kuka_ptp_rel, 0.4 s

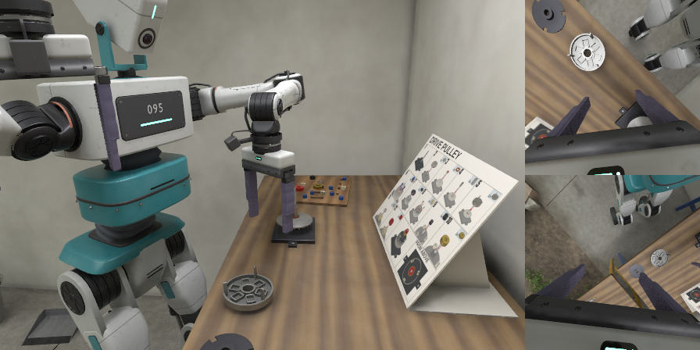R joints 145 70 -106 113 -58 114 -107, 320 -339 1160, 0 1 -100, 44 90 1, 128. L joints 97 22 -95 102 -84 86 -31, 418 52 943, 0 1 -100, -94 34 1, 108. Torso joints 362. Camera 765 -570 1273, -48 83 -30, 87 49 -5

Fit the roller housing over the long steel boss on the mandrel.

L: PTP_REL {A1 -3.46, A2 -17.18, A3 -0.80, A4 -15.98, A5 -1.84, A6 -1.38, A7 1.34}
L: GRIP(126.1)
